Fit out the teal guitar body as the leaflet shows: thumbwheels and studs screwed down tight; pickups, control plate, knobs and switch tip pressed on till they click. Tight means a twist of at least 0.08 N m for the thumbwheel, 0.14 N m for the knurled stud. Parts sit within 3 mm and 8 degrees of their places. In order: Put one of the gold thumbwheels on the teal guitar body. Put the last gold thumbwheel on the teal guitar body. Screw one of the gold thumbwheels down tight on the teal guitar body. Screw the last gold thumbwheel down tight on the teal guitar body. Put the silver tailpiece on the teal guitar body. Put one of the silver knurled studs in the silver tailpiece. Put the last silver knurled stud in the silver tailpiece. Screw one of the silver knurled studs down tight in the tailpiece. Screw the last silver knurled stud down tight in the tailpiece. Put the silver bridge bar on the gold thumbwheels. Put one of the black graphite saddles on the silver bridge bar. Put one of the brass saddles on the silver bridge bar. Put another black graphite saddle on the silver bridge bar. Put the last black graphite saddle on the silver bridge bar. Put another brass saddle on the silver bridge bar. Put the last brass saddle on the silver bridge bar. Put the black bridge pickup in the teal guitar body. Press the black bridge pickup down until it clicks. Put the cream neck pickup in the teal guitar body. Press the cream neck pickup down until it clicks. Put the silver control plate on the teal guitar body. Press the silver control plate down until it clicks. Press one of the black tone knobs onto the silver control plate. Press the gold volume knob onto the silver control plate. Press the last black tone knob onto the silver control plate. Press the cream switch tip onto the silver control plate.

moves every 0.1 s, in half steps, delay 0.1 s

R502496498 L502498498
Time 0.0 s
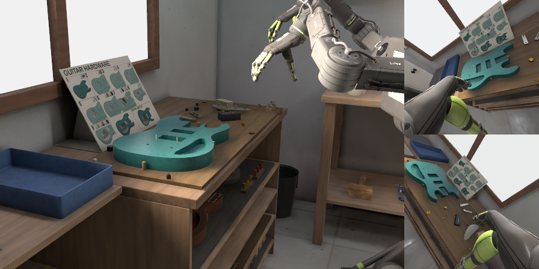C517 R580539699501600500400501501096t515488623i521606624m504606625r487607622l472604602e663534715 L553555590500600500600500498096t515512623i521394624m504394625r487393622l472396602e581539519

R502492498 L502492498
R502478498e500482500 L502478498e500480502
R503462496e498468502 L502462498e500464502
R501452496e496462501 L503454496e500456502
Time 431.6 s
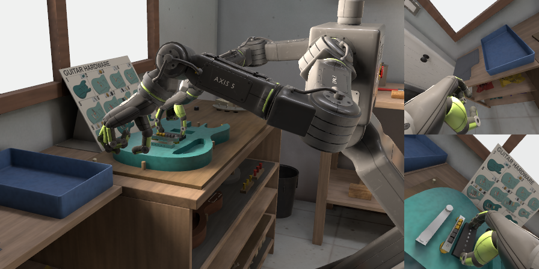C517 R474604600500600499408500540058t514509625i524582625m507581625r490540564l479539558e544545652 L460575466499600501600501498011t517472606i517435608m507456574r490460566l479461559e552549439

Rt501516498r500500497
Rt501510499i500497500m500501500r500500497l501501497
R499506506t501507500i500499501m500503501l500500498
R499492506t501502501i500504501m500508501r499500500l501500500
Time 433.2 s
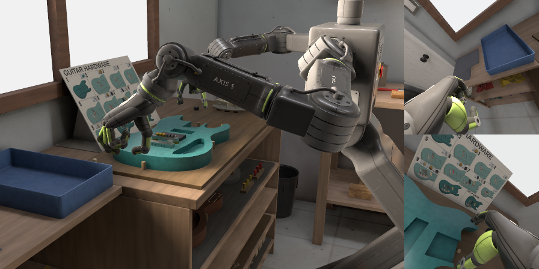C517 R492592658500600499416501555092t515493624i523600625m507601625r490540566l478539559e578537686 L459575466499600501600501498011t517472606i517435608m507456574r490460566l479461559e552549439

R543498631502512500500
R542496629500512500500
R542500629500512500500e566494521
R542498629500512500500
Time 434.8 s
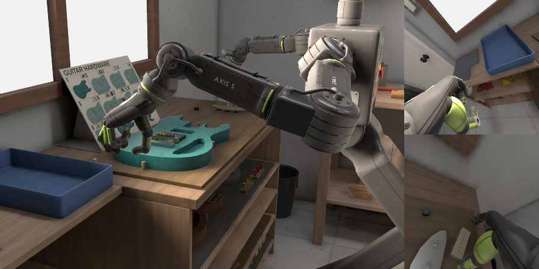C517 R525602758501600499437501578093t515493624i523601625m507601625r490540566l478539559e599542693 L460575466499600501600501498011t517472606i517435608m507456574r490460566l479461559e552549439

R502522502
R502510498
hold
hold
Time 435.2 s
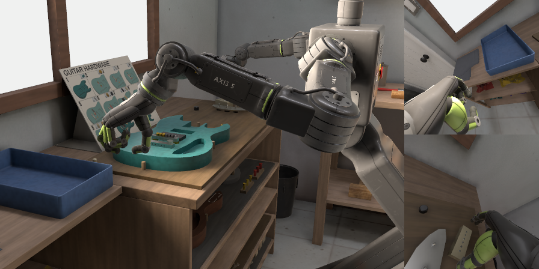C517 R525605759501600500438500578093t515493624i523601625m507601625r490540566l478539559e598543693 L460575466499600501600501498011t517472606i517435608m507456574r490460566l479461559e552549439

R500498500
hold
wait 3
R500498498
R501498496
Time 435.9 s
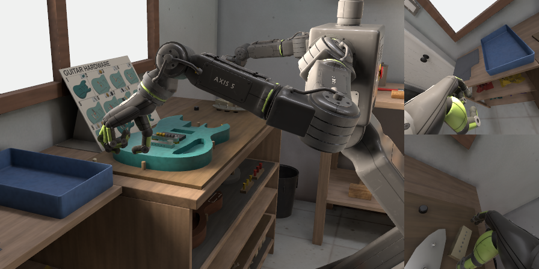C517 R525605759501600500438500578093t515493624i523601625m507601625r490540566l478539559e598543693 L459575466499600501600501498011t517472606i517435608m507456574r490460566l479461559e552549439

hold
hold
hold
R502512500500498500500
R502526502500496500500
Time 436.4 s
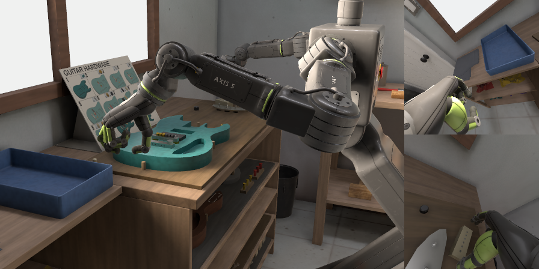C517 R525605758501600500437500578093t515493624i523601625m507601625r490540566l478539559e598544692 L459575466499600501600501498011t517472606i517435608m507456574r490460566l479461559e552549439

R502534502
R502530500
R502520500
R500510500
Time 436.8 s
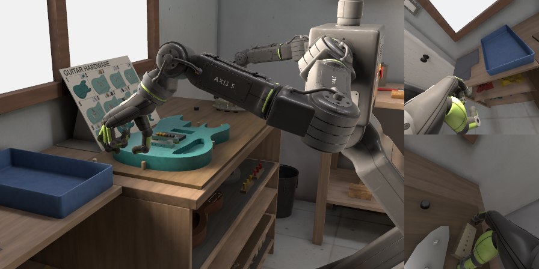C517 R525612759501600500436501577093t515493624i523601625m507601625r490540566l478539559e596547692 L459575466499600501600501498011t517472606i517435608m507456574r490460566l479461559e552549439

hold
hold
hold
R504498501t500506500i500494500m500495500
hold
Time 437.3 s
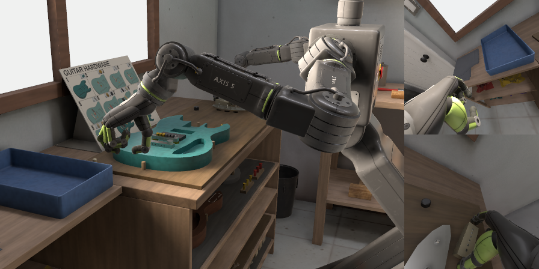C517 R525613759501600500436501577092t515493624i523600625m507601625r490540566l478539559e595547692 L459575466499600501600501498011t517472606i517435608m507456574r490460566l479461559e552549439

Ri500495500m500495500
Rt500505500i500495500m500495500
Rt500506500i500495500m500495500
Rt500501500i500495500m500495500
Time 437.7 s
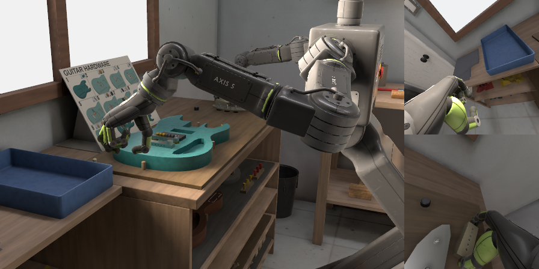C517 R525614759501600500436501577079t515500624i523593625m507594625r490540566l478539559e596547692 L459575466499600501600501498011t517472606i517435608m507456574r490460566l479461559e552549439

Rt500502500i500499500m500499500
Rt500511501i500496501m500496500r500500499l500500499
Rt501520501i500492501m500493500r500500497l500500497
Rt501525500i500489501m500491500l501500497
Rt501523500m500490500r500500497
Ri499488500m499489499r500500497l501501498
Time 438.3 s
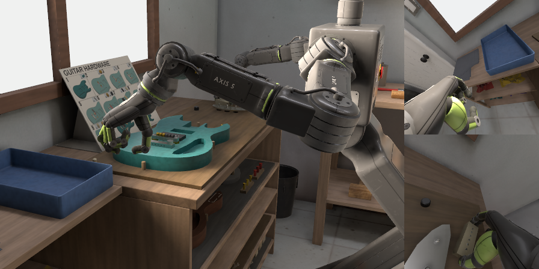C517 R525614759501600500436501577076t515502625i524592626m507593625r490540563l479539556e596547692 L460575466499600501600501498011t517472606i517435608m507456574r490460566l479461559e552549439

Rl501501498
Rr500500497l500500498
Rm500490499r500500497l500500498
hold
Rr500501498l500501498
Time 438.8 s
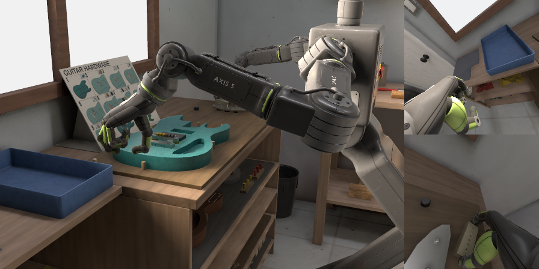C517 R525614759501600500436501577075t515501625i523592625m506592625r491540559l479540554e595547692 L459575466499600501600501498011t517472606i517435608m507456574r490460566l479461559e552549439

R502496498
R502490498
R502480500r499501499l500501499
R500468500
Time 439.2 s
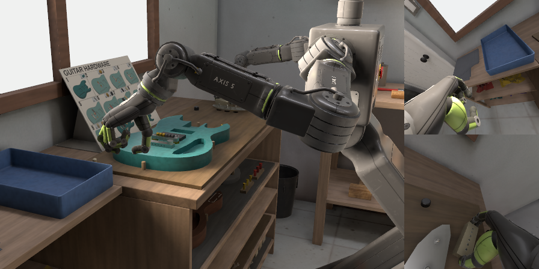C517 R525612759501600500436501577075t515501625i523592625m506592625r490541558l479541552e596547692 L459575466499600501600501498011t517472606i517435608m507456574r490460566l479461559e552549439

R502452500
R502434498r500501499l500500499
R500424488
R492422471500496500500e523462507
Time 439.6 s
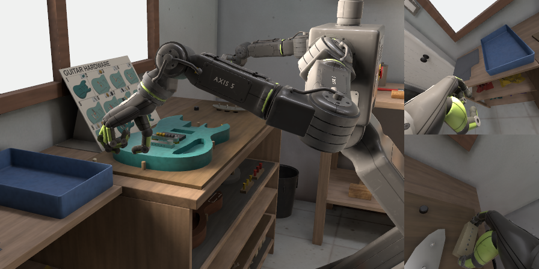C517 R524600758501600500436500577075t515501625i523592625m506592625r490542556l478542551e599541693 L459575466499600501600501498011t517472606i517435608m507456574r490460566l479461559e552549439

R485432444500494500500e531462508
R475450412500492500500
R470470389500490500500
R466484378498488500500
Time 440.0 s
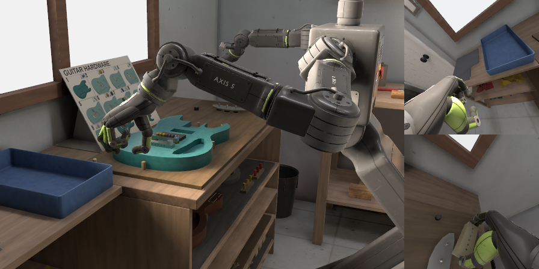C517 R519589741501600501432500573075t515501625i523592625m506592625r490542556l478542551e606536694 L460575466499600501600501498011t517472606i517435608m507456574r490460566l479461559e552549439

R464494376498488500500
R464498374498488500500
R464498374498488500500e484494500
R464498374498486500500
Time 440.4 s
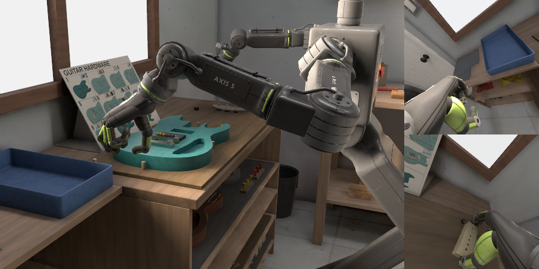C517 R511589714501600500426501567075t515501625i523592625m506592625r490542556l478542551e606535694 L459575466499600501600501498011t517472606i517435608m507456574r490460566l479461559e552549439

R464496374500486500500
R464498374500488500500
R464498376498488500500
R466498376498488500500e439496486
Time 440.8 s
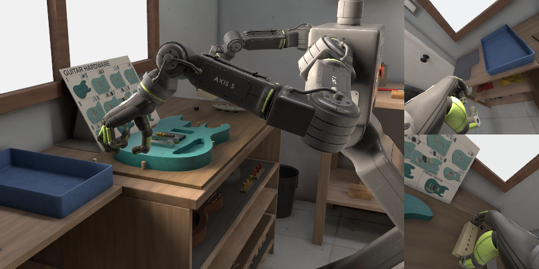C517 R503589687501600500420501559075t515501625i523592625m506592625r490542556l478542551e597536693 L459575466499600501600501498011t517472606i517435608m507456574r490460566l479461559e552549439

R466498376500488500500e436494481
R466496376500488500500e425496474
R466498376498488500500e425498470
R466498378498488500500
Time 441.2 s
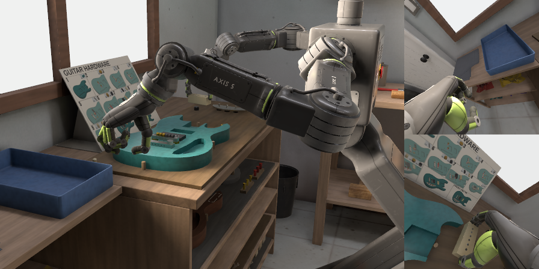C517 R494589660501600500415501552075t515501625i523592625m506592625r490542556l478542551e581535688 L459575466499600501600501498011t517472606i517435608m507456574r490460566l479461559e552549439

R466498378500488500500
R466500376500488500500
R467508383500488500500e423504443
R470524391500488500500e429506440
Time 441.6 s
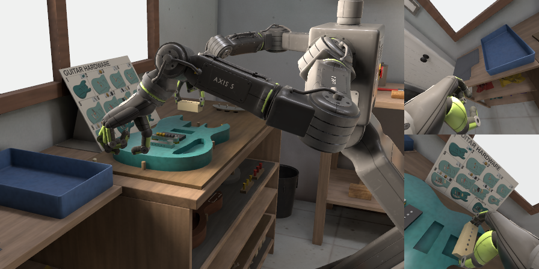C517 R486590633501600500410501544075t515501625i523592625m506592625r490542556l478542551e564536677 L459575466499600501600501498011t517472606i517435608m507456574r490460566l479461559e552549439

R477536414500490502500
R487542448
R495538477498498500500
R501526492
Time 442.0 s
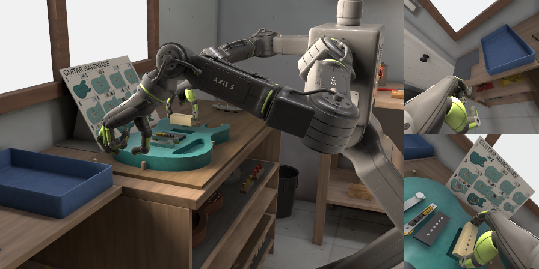C517 R482599620501600500408501540075t515501625i523592625m506592625r490542556l478542551e555541669 L459575466499600501600501498011t517472606i517435608m507456574r490460566l479461559e552549439

R502512498
R502502500
hold
hold
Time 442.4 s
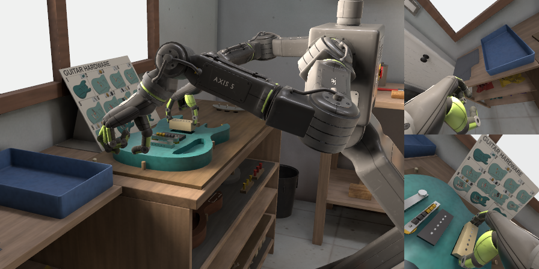C517 R482601620501600499408502540075t515501625i523592625m506592625r490542556l478542551e555542668 L459575466499600501600501498011t517472606i517435608m507456574r490460566l479461559e552549439

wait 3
R504498503
hold
R504496503
hold
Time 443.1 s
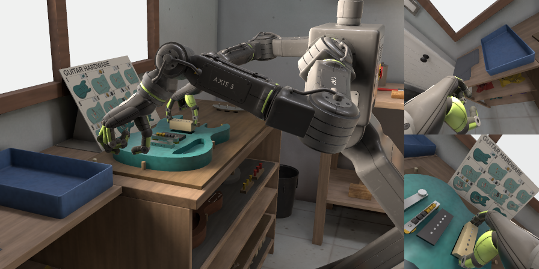C517 R483601620501600499408502540075t515501625i523592625m506592625r490542556l478542551e556542669 L459575466499600501600501498011t517472606i517435608m507456574r490460566l479461559e552549439

hold
R502498502
R502500502
R502502502
R504504501
R504504501
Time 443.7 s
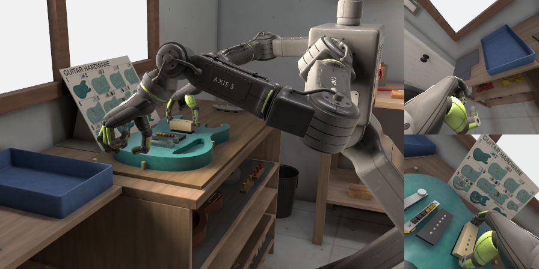C517 R483601620501600499408502540075t515501625i523592625m506592625r490542556l478542551e556543669 L459575466499600501600501498011t517472606i517435608m507456574r490460566l479461559e552549439

R502502500
R502500500
R502502500
R504502501
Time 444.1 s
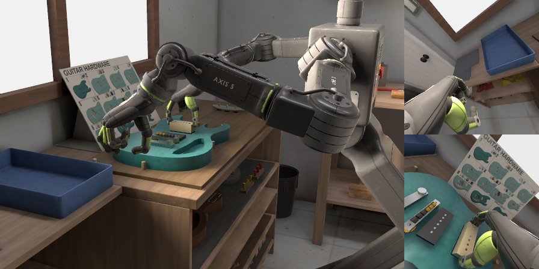C517 R483602620501600499408502540075t515501625i523592625m506592625r490542556l478542551e556543669 L459575466499600501600501498011t517472606i517435608m507456574r490460566l479461559e552549439

R502502500
R502500502
hold
hold
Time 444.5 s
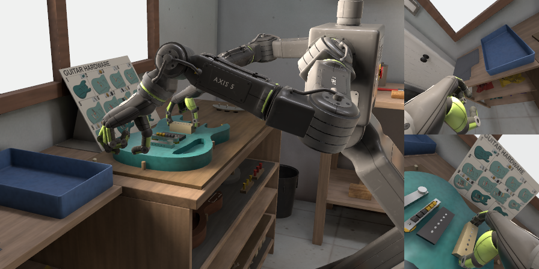C517 R483603620501600499408502540075t515501625i523592625m506592625r490542556l478542551e556544669 L459575466499600501600501498011t517472606i517435608m507456574r490460566l479461559e552549439

hold
R502502500
R502508500
R504510501
R504508501
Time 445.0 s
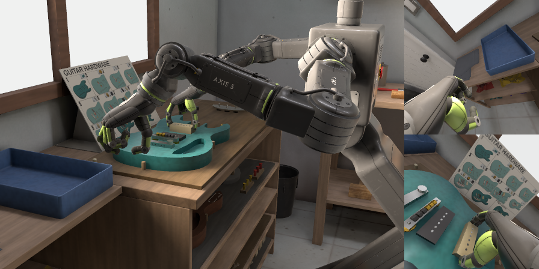C517 R483605620501600499408502540075t515501625i523592625m506592625r490542556l478542551e556545668 L459575466499600501600501498011t517472606i517435608m507456574r490460566l479461559e552549439

R502506500
R502502500
R502500500
hold
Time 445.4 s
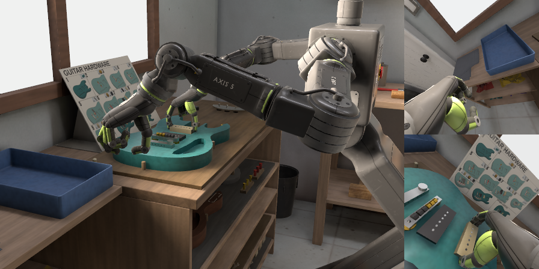C517 R483607620501600499408502540075t515501625i523592625m506592625r490542556l478542551e556545668 L459575466499600501600501498011t517472606i517435608m507456574r490460566l479461559e552549439

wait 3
Rt501511501i500494501m500495500
Rt500499500i500499500m500499500
Rt500498500i500502500m500502500
R502492502t500496500i500504500m500505500
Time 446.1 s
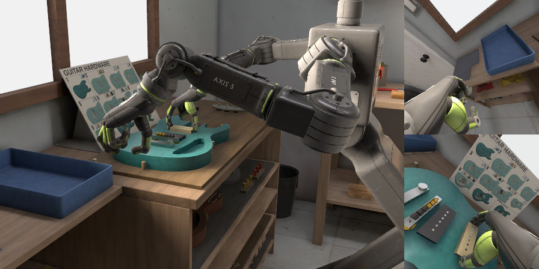C517 R483607620501600499408502540078t515499624i524592625m507592625r490542556l478542551e556546668 L459575466499600501600501498011t517472606i517435608m507456574r490460566l479461559e552549439

R504480503t500496500i500507500m500506500r500499502l500499501
R504472501t500496500i500505500l501497503
R504480501t500499500r500499506l501498505
hold
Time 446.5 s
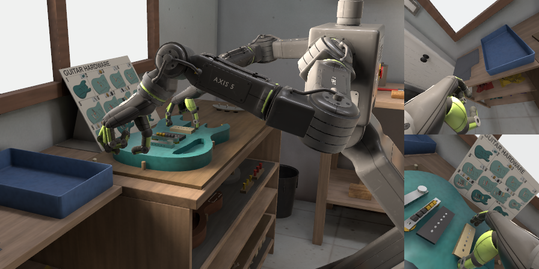C517 R483603620501600499408501540089t515495624i524599625m507598625r490541558l478540553e556544669 L459575466499600501600501498011t517472606i517435608m507456574r490460566l479461559e552549439

R502498502
Rr500500502l500501503
Rt500505500i500494500m500494500r500499504l500500504
Rt500511500i500488500m500488500
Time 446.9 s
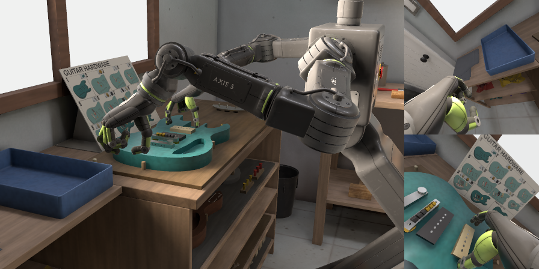C517 R483603620501600499408502540088t515496625i524599625m507598625r490541563l479540557e556544669 L459575466499600501600501498011t517472606i517435608m507456574r490460566l479461559e552549439

Rt500511500i500488500m500488500
R502502500t500510500i500489500m500489500
R502506500t500502500i500499500m500498500e498500498
R504510501t500508500i500496500m500496500r500501498l500500498e498500498
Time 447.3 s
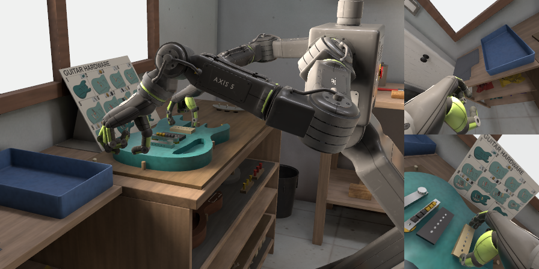C517 R483603620501600499408502540061t515508625i524584625m507584625r490540566l479539560e556544669 L459575466499600501600501498011t517472606i517435608m507456574r490460566l479461559e552549439

R502510502500500502500t500499500i500499500m500499500r500501500l501500500e498502498
R502508500t500506500i500495500m500496500r500500499l500500499
R504508501t501512499i500493500m500493499r500500497l500500498
R504508501t501517499i499492500m500492499r500500497l501500497
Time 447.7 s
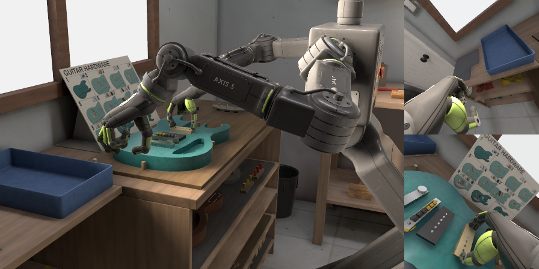C517 R483604620500600499408500540059t515509625i524583625m506583625r490540565l479539559e556544669 L460575466499600501600501498011t517472606i517435608m507456574r490460566l479461559e552549439

Rr500500497
Rt501515499r500500497l501501498
Rt501510499i500496499m500501500l500500498
R501506504t501507499i500497499m500503500l500500498
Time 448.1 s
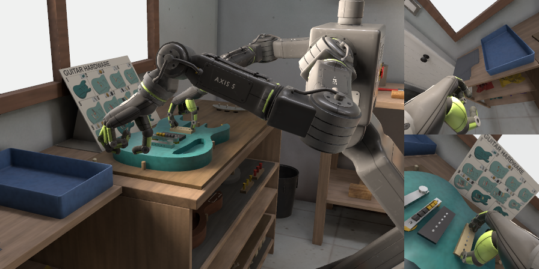C517 R483604620500600499408500540053t514511625i523581626m506575624r490540561l479540556e556544669 L460575466499600501600501498011t517472606i517435608m507456574r490460566l479461559e552549439

R501494506t501504500i501500500m500506501r499500500l501500500
R502476512500504498500t501497500i500506500m500510501r500500503l500500502
R510452530500512500500t500490500i500510500m500512501r500500504
R523440553500520500500r500499503
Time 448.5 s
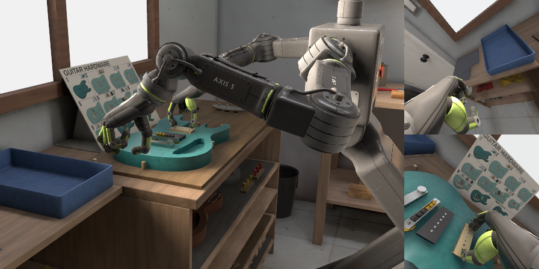C517 R483601621501600499409501542057t515512625i524584625m507584625r490540562l479540556e557542670 L459575466499600501600501498011t517472606i517435608m507456574r490460566l479461559e552549439

R535450583500532500500i500505500r500500502l500500502e535470537
R543468606500544500500r500500502e549478545
R547486621500550500500l500500502e553490543
R548494625500550498500e553494539
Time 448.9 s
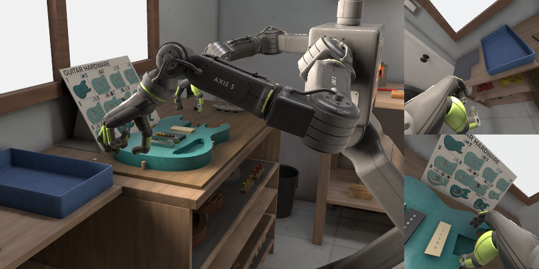C517 R490592640500600499424501564072t515504624i523590625m507590625r490540565l479540558e567537679 L459575466499600501600501498011t517472606i517435608m507456574r490460566l479461559e552549439

R550498626500550498500l500500501
R550496624502552500500r500500501
R550500624502552500500
R550500626500550498500e546496522
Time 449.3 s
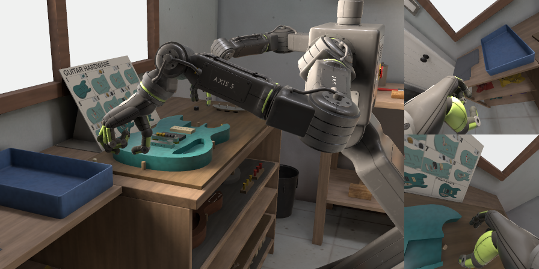C517 R501592668500600500454500589072t515503624i523591625m507590625r490540566l478540559e580538687 L459575466499600501600501498011t517472606i517435608m507456574r490460566l479461559e552549439

R550500626500550498500e544492520
R548498625502552500500
R550498626502552500500
R550498626502550500500
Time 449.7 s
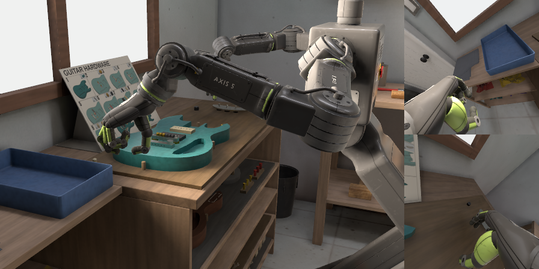C517 R511593695501600500490500600072t515503624i523591625m507590625r490540566l478540559e588537690 L459575466499600501600501498011t517472606i517435608m507456574r490460566l479461559e552549439

R550500624500550500500e519498507
R549504621500550500500e506496503
R545516617502548500500
R541532602502542500500
